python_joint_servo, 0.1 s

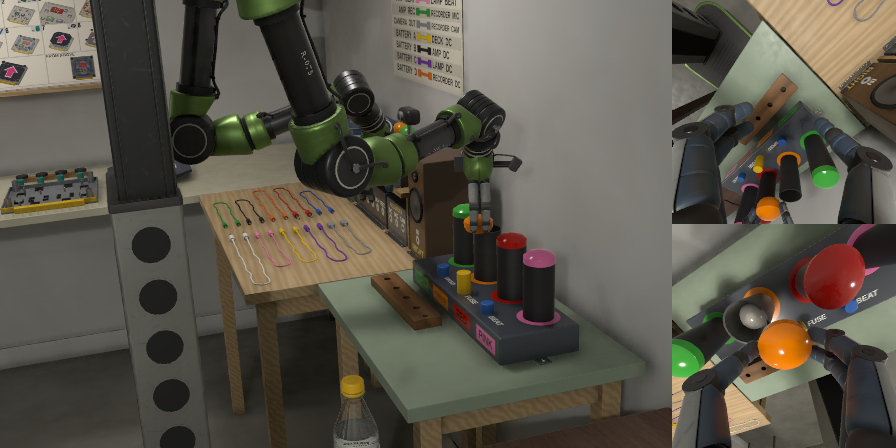R joints -22 12 89 28 -73 132, 530 17 198, 0 -1 -100, -37 -93 1, 50, tips 0 -34 145, 12 33 146, -12 34 146. L joints -8 -19 126 -28 -77 -136, 388 228 227, 0 0 -100, 81 59 0, 67, tips 0 43 146, 12 -41 146, -12 -41 146. Torso joints 815. Base. Camera -149 -1471 713, 24 92 -30, 96 -27 -6
right.servo_j([-0.391, 0.204, 1.549, 0.497, -1.268, 2.308])
right.gripper.move(0.050)
right.move_thumb(0.000, -0.034, 0.145)
right.move_index(0.012, 0.033, 0.146)
right.move_middle(-0.012, 0.034, 0.146)
left.servo_j([-0.142, -0.333, 2.191, -0.481, -1.346, -2.382])
left.gripper.move(0.067)
left.move_thumb(0.000, 0.043, 0.146)
left.move_index(0.012, -0.041, 0.146)
left.move_middle(-0.012, -0.041, 0.146)
torso.move(0.815)
base.move(0.000, 0.000, 0.000)

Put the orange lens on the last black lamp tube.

right.servo_j([-0.424, 0.323, 1.381, 0.505, -1.214, 2.293])
right.gripper.move(0.036)
right.move_thumb(0.000, -0.024, 0.143)
right.move_index(0.012, 0.024, 0.145)
right.move_middle(-0.012, 0.024, 0.145)
left.servo_j([-0.143, -0.335, 2.193, -0.481, -1.346, -2.382])
left.move_index(0.012, -0.042, 0.146)
